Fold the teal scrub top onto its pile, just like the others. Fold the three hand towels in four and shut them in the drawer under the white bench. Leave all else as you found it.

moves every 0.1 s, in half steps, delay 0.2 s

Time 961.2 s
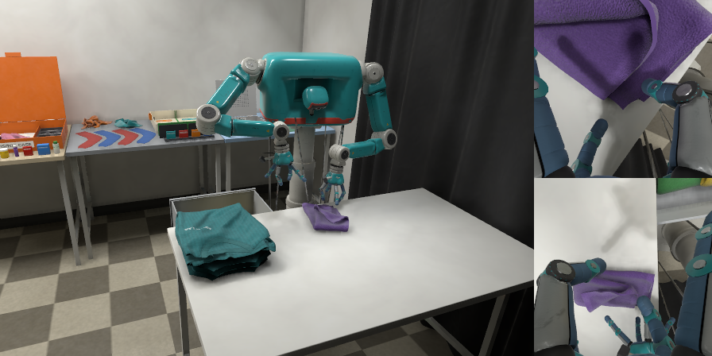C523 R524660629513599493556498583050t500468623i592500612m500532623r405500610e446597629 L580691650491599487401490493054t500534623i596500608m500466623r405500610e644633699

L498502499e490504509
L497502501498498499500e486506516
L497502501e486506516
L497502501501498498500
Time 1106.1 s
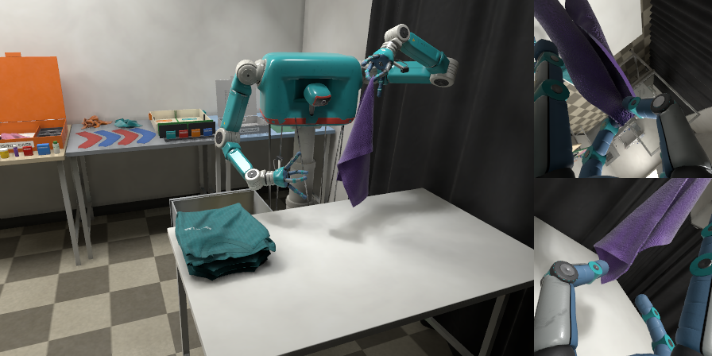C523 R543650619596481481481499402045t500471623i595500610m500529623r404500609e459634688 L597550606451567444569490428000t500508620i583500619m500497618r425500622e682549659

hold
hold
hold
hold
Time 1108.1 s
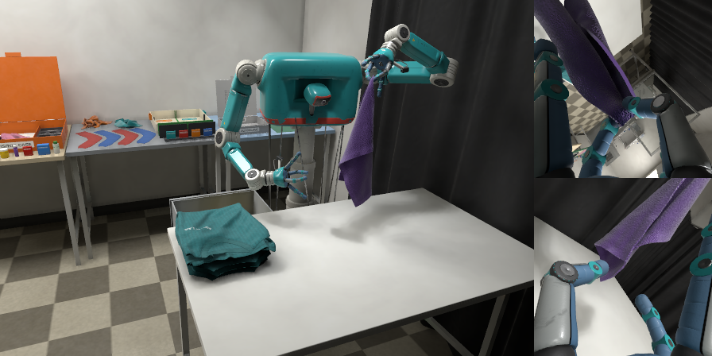C523 R543650619596481481481500402045t500471623i595500610m500529623r404500609e459634688 L597550606451567444569490428000t500508620i583500619m500497618r425500622e682549659

hold
hold
hold
hold
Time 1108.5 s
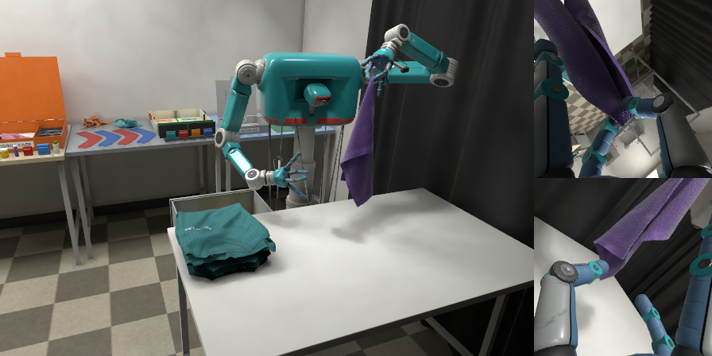C523 R543650619596481481481500402045t500471623i595500610m500529623r404500609e459634688 L597550606451567444569490428000t500508620i583500619m500497618r425500622e682549659

hold
hold
hold
hold
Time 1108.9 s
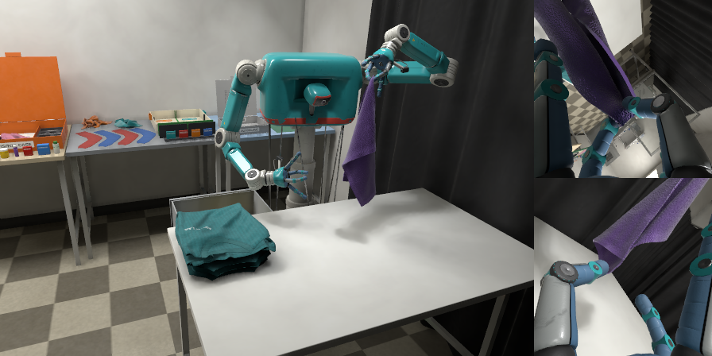C523 R543650619596481481481500402045t500471623i595500610m500529623r404500609e459634688 L597550606451567444569490428000t500508620i583500619m500497618r425500622e682549659

hold
hold
hold
hold
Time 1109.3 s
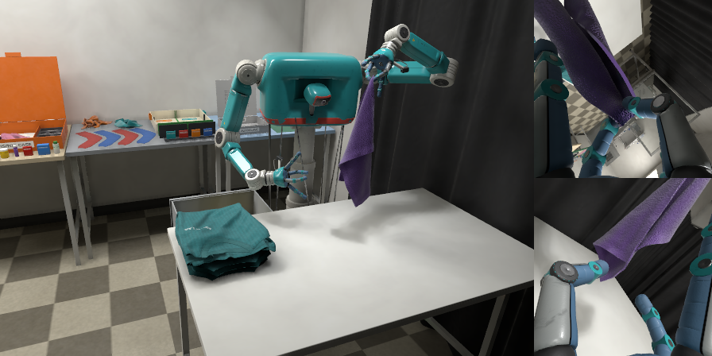C523 R543650619596481481481500402045t500471623i595500610m500529623r404500609e459634688 L597550606451567444569490428000t500508620i583500619m500497618r425500622e682549659

hold
hold
hold
hold
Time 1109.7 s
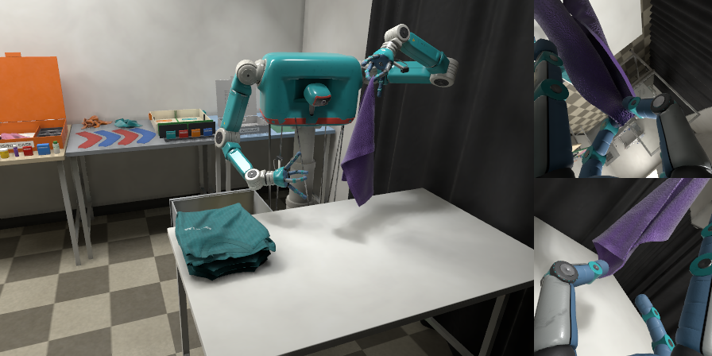C523 R543650619596481481481500402045t500471623i595500610m500529623r404500609e459634688 L597550606451567444569490428000t500508620i583500619m500497618r425500622e682549659

hold
hold
hold
hold
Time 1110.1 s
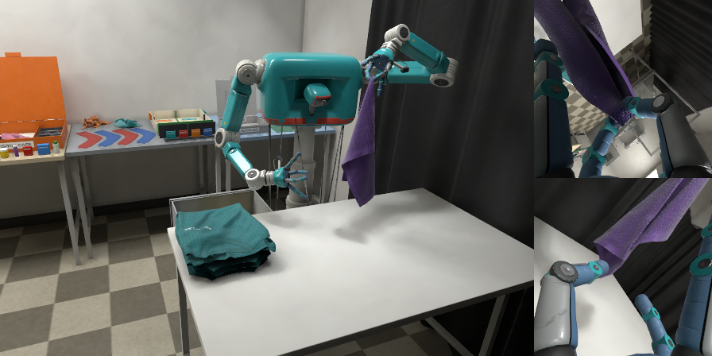C523 R543650619596481481481500402045t500471623i595500610m500529623r404500609e459634688 L597550606451567444569490428000t500508620i583500619m500497618r425500622e682549659

hold
hold
hold
hold
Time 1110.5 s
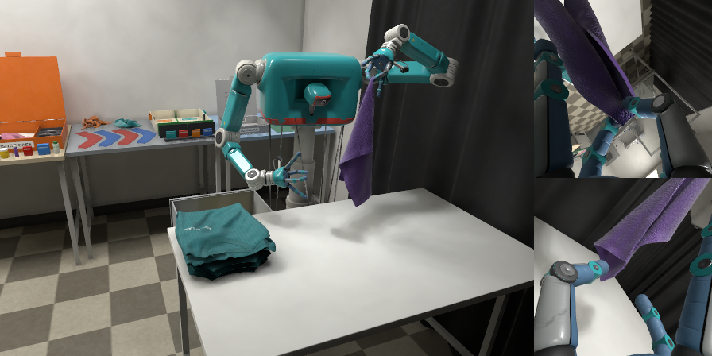C523 R543650619596481481481500402045t500471623i595500610m500529623r404500609e459634688 L597550606451567444569490428000t500508620i583500619m500497618r425500622e682549659

hold
hold
hold
hold
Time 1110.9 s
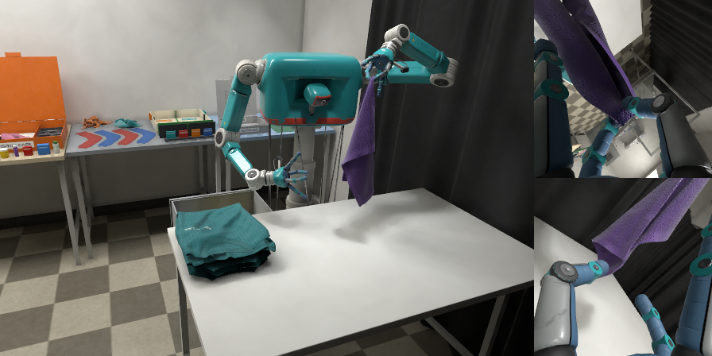C523 R543650619596481481481500402045t500471623i595500610m500529623r404500609e459634688 L597550606451567444569490428000t500508620i583500619m500497618r425500622e682549659

hold
hold
hold
hold
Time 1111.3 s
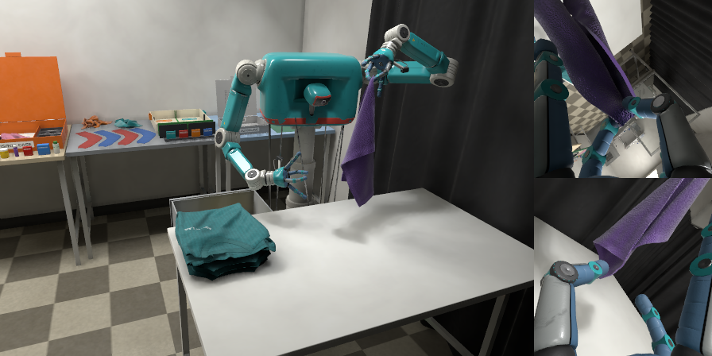C523 R543650619596481481481500402045t500471623i595500610m500529623r404500609e459634688 L597550606451567444569490428000t500508620i583500619m500497618r425500622e682549659

hold
hold
hold
hold
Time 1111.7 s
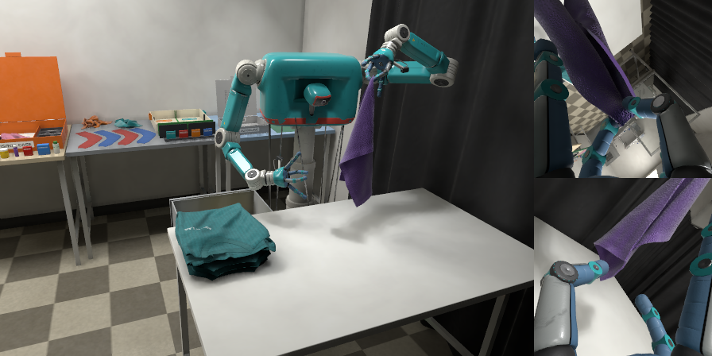C523 R543650619596481481481500402045t500471623i595500610m500529623r404500609e459634688 L597550606451567444569490428000t500508620i583500619m500497618r425500622e682549659

hold
hold
hold
hold
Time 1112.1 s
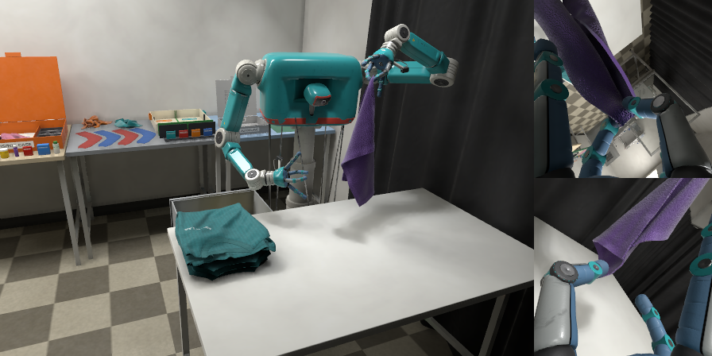C523 R543650619596481481481500402045t500471623i595500610m500529623r404500609e459634688 L597550606451567444569490428000t500508620i583500619m500497618r425500622e682549659

hold
hold
hold
hold
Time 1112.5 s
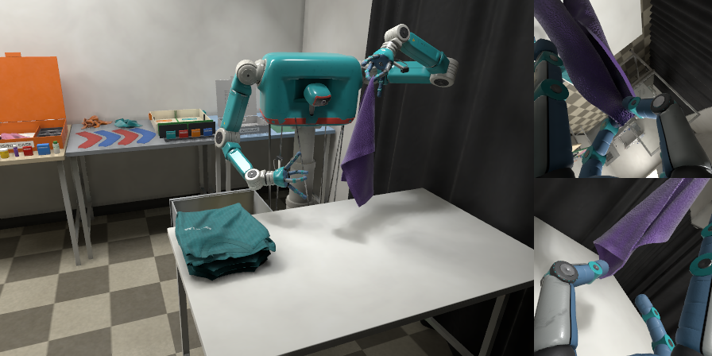C523 R543650619596481481481500402045t500471623i595500610m500529623r404500609e459634688 L597550606451567444569490428000t500508620i583500619m500497618r425500622e682549659

hold
hold
hold
hold
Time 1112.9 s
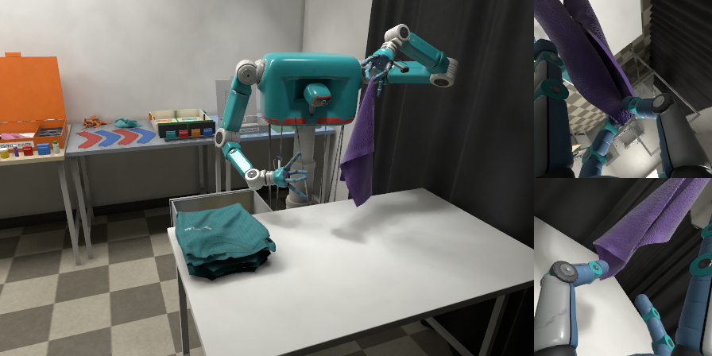C523 R543650619596481481481500402045t500471623i595500610m500529623r404500609e459634688 L597550606451567444569490428000t500508620i583500619m500497618r425500622e682549659

hold
hold
hold
hold
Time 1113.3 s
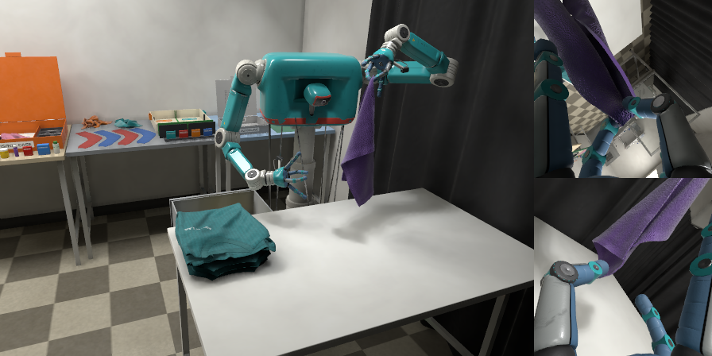C523 R543650619596481481481500402045t500471623i595500610m500529623r404500609e459634688 L597550606451567444569490428000t500508620i583500619m500497618r425500622e682549659

hold
hold
hold
R503500499501498498500t500499500m500501500
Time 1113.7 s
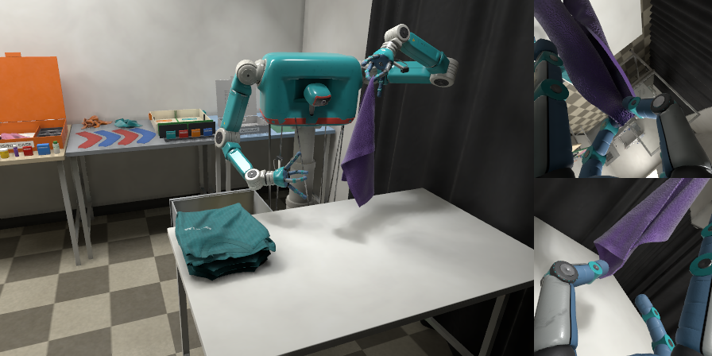C523 R543650619596481481481500402045t500471623i595500610m500529623r404500609e459634688 L597550606451567444569490428000t500508620i583500619m500497618r425500622e682549659

R508500498
R515500494
R520500493499498497500
R524500493
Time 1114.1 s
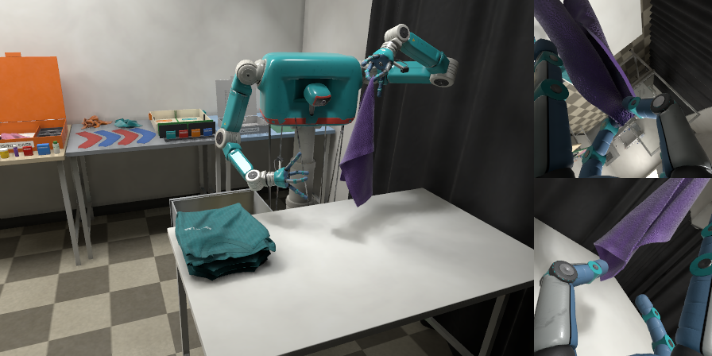C523 R545650618596480482481500402046t500470623i595500610m500530623r404500609e461634687 L597550606451567444569490428000t500508620i583500619m500497618r425500622e682549659

R527500492499498497500
R527502492500498496500
R528500490498498495500
R528502490
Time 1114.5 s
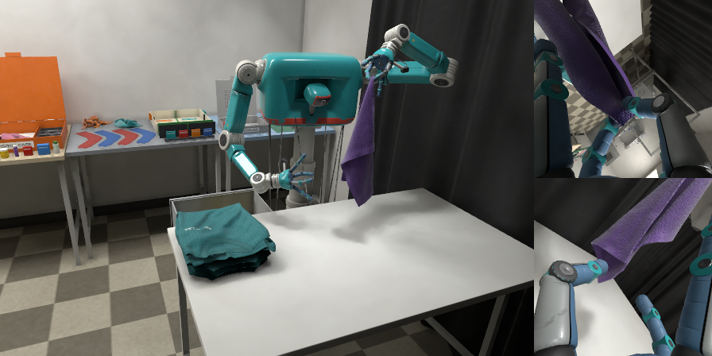C523 R551651616596477484483500401046t500470623i595500610m500530623r404500609e466635683 L597550606451567444569490428000t500508620i583500619m500497618r425500622e682549659

R527502492499498497500
R528502495500498496500e521500477
R529502493500498496500
R527502492499498497500
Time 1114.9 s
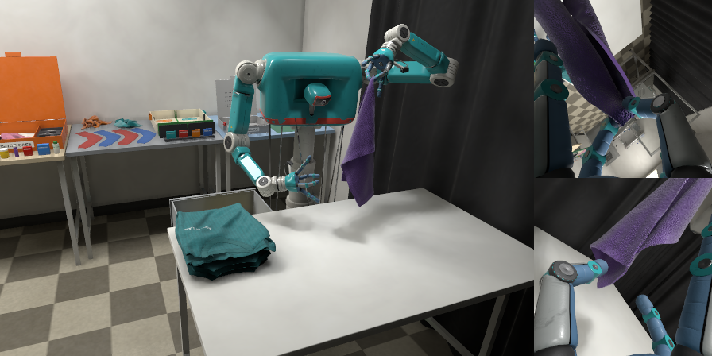C523 R557652614595474485484500401046t500470623i595500610m500530623r404500609e472636679 L597550606451567444569490428000t500508620i583500619m500497618r425500622e682548659

R529500493499498497500
R528502495499498497500
R530502496497498496500
R528502495499498497500
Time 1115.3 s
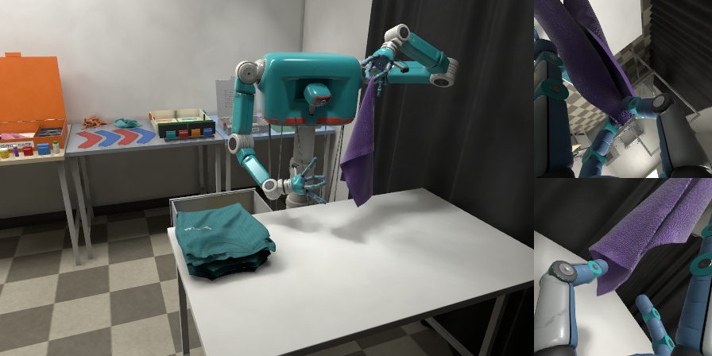C523 R563653613595472486486500401046t500470623i595500610m500530623r404500609e478636675 L597550606451567444569490428000t500508620i583500619m500497618r425500622e682548659

R528502495
R527502496499500497500
R529502497499500497500
R530502496
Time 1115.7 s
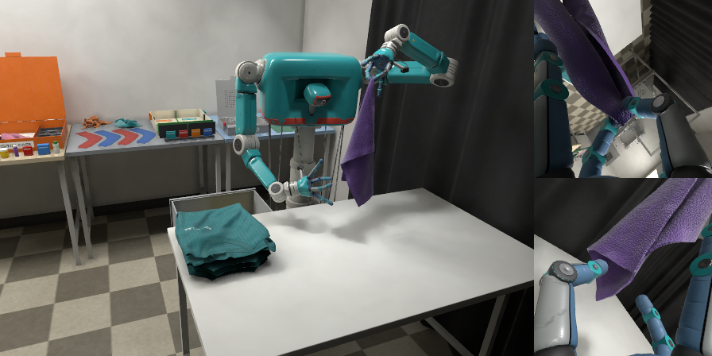C523 R569654611594470487487500401046t500470623i595500610m500530623r404500609e484635671 L597550606451567444569490428000t500508620i583500619m500497618r425500622e682548659

R529504497500498500500
R529502497499498497500
R528500499
R530498500
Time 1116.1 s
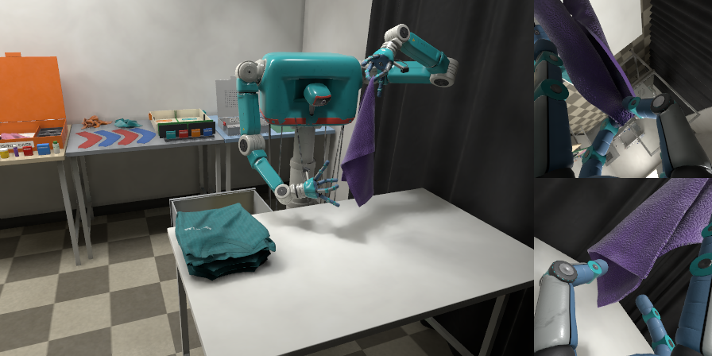C523 R576655610594468488488500401046t500470623i595500610m500530623r404500609e490634668 L597550606451567444569490428000t500508620i583500619m500497618r425500622e682548659

R530498503
R530496503500498500500
R528492504
R520486504500500500500
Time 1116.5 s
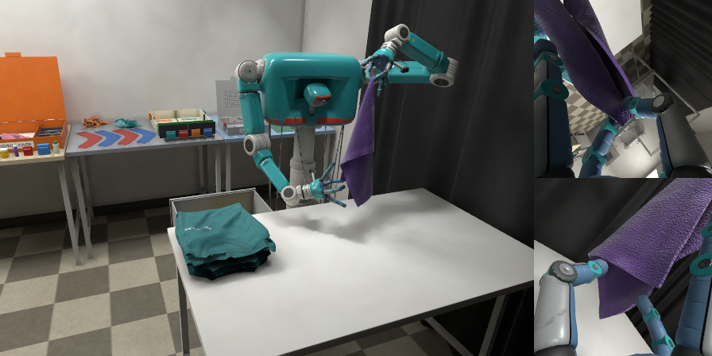C523 R582655610594468489488500401046t500470623i595500610m500530623r404500609e496632666 L597550606451567444569490428000t500508620i583500619m500497618r425500622e682548659

R514478503
R507472504
R501470503
R497472501
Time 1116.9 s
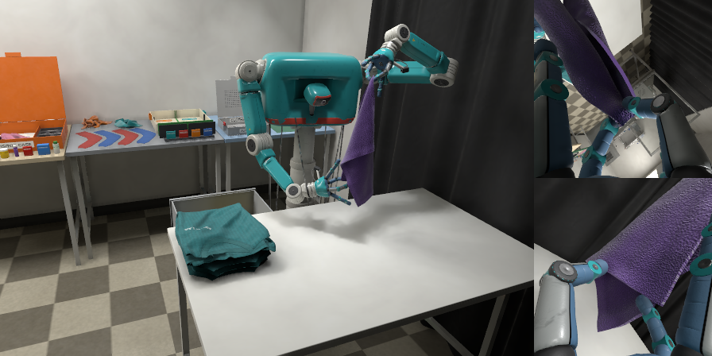C523 R585650611594468489488500401046t500470623i595500610m500530623r404500609e497633667 L597550606451567444569490428000t500508620i583500619m500497618r425500622e682548659

R498474499e485502503
R499480502e487502500
R499486502
R499492502
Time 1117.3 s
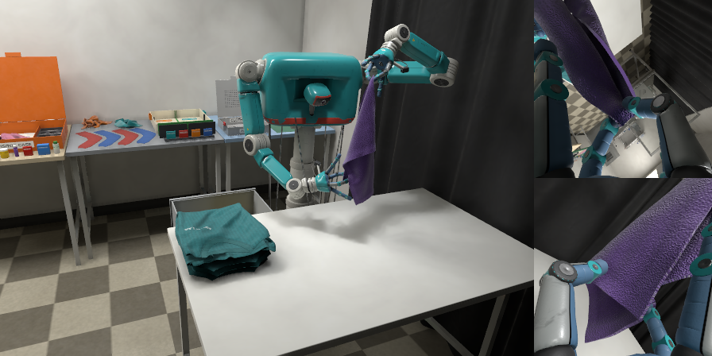C523 R585646611594468489488500401046t500470623i595500610m500530623r404500609e493633668 L597550606451567444569490428000t500508620i583500619m500497618r425500622e682548659

hold
hold
hold
hold
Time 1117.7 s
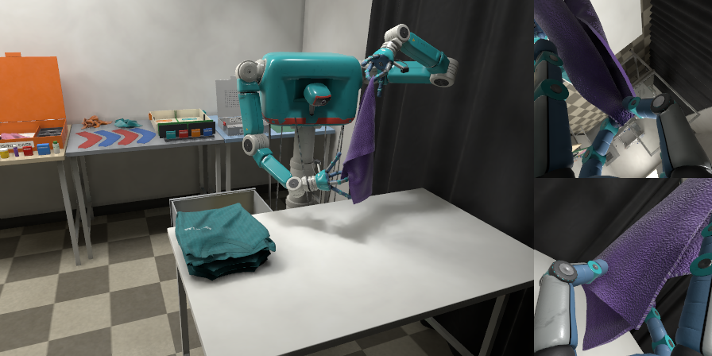C523 R585645611594468489488500401046t500470623i595500610m500530623r404500609e493633668 L597550606451567444569490428000t500508620i583500619m500497618r425500622e682548659

hold
hold
hold
hold
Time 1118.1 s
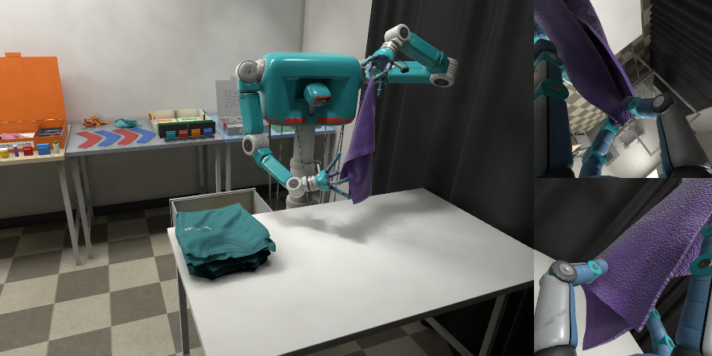C523 R585646611594468489488500401046t500470623i595500610m500530623r404500609e493633668 L597550606451567444569490428000t500508620i583500619m500497618r425500622e682548659

hold
R494498499t500501500m500498500
R489498496t500503499i501500499m500495498
R487498495t500511496i499500501m500483494r503500503
R488498493t500504500i501500499m500495500r500500499
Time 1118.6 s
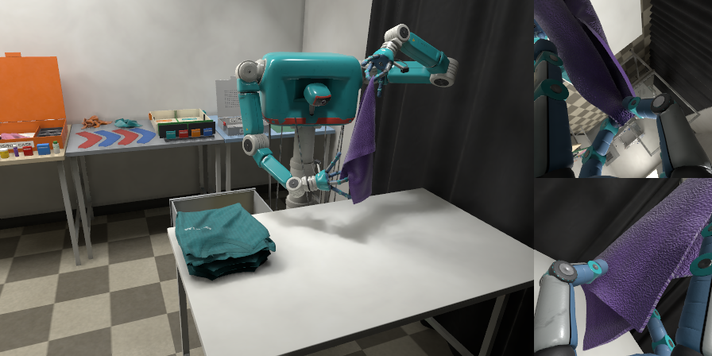C523 R584646610594468489488500401044t500471623i595500610m500528623r404500609e492633668 L597550606451567444569490428000t500508620i583500619m500497618r425500622e682548659

R488498493t500502501
R489498496t500500502m500503503r499500499
Rt500500501m500500501
R497498501t500507497i500500499m500488495r499500499
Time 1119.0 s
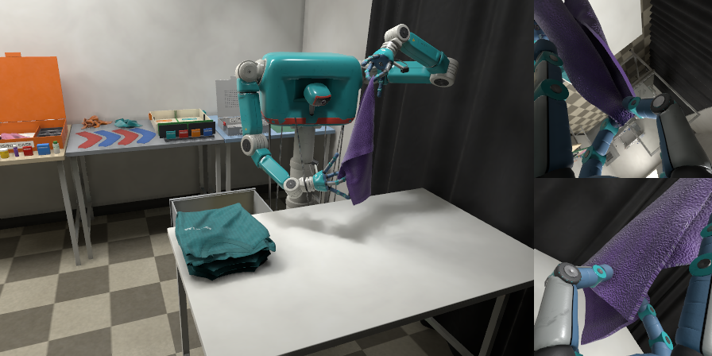C523 R581646609594468489488500401033t500476623i595500610m500522623r406500611e491633667 L597550606451567444569490428000t500508620i583500619m500497618r425500622e682548659

Rt500503500i502500498m500498500r498500498
Rt500506498i501500499m500492497r499500499
Rt500499502i503500497m500503503r497500497
R499496502t500503499i502500498m500495498r498500498
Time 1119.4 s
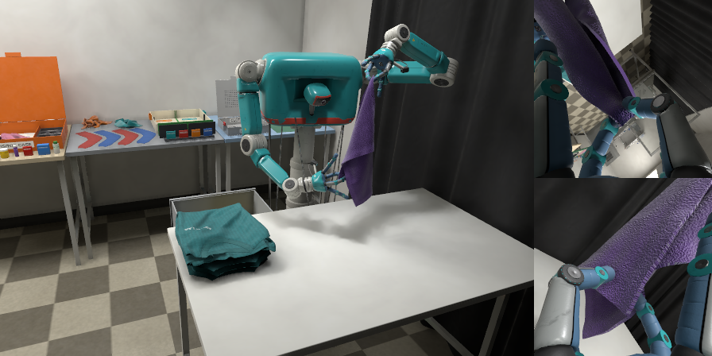C523 R581646609594468489488500401023t500480622i593500611m500517621r407500611e491633667 L597550606451567444569490428000t500508620i583500619m500497618r425500622e682548659

Rt500510496i500500499m500485493r501500500
Rt500500501i502500498m500503501r498500498
Rt500499502i504500496m500505503r496500497
Rt500497502i505500496m500504503
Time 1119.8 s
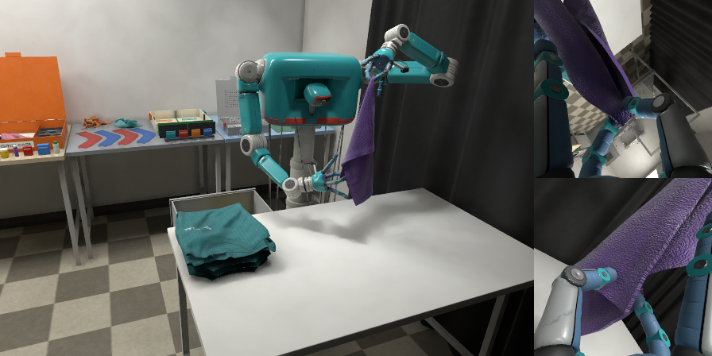C523 R581646609594468489488500401010t500486620i592500613m500509619r408500613e491634668 L597550606451567444569490428000t500508620i583500619m500497618r425500622e682548659

Rt500500501m500501502
Rt500503499m500496499
Rt500511495i499500500m500486492r502500501
Rt500502499i501500499m500497499r500500499
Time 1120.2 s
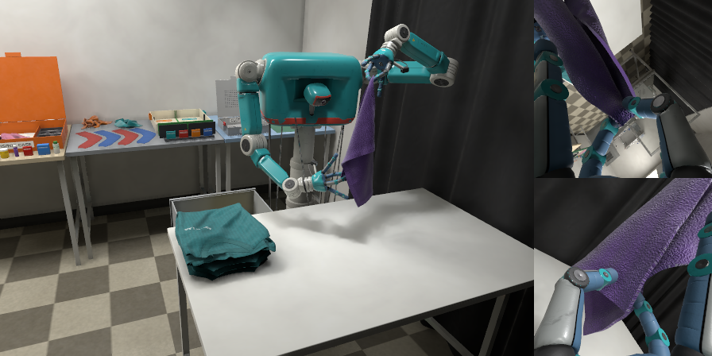C523 R581646609594468489488500401017t500484622i595500610m500514622r404500609e491634668 L597550606451567444569490428000t500508620i583500619m500497618r425500622e682548659

Rt500506498i499500501m500491496r503500502
Rt500496503i502500498m500506504r498500499
Rt500501500i498500502m500498500r500500501
Rt500505498i496500504m500494497r504500503
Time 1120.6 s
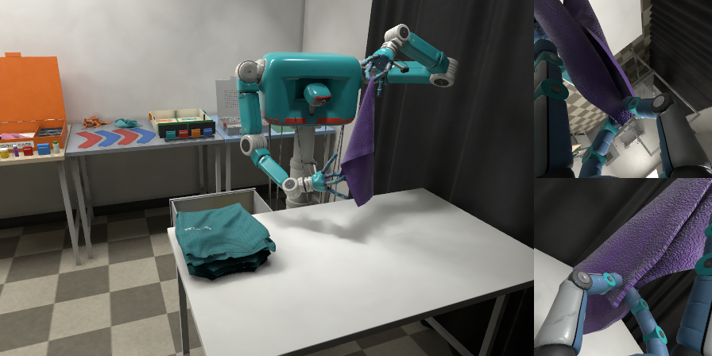C523 R581646609594468489488500401003t500490621i595500609m500507619r406500610e491634668 L597550606451567444569490428000t500508620i583500619m500497618r425500622e682548659

Ri495500504m500491495r505500504
Rt500510495i495500504m500487492r505500504
Rt500511493i495500504m500484489r505500504
Rt500516489i495500503m500477482r506500504
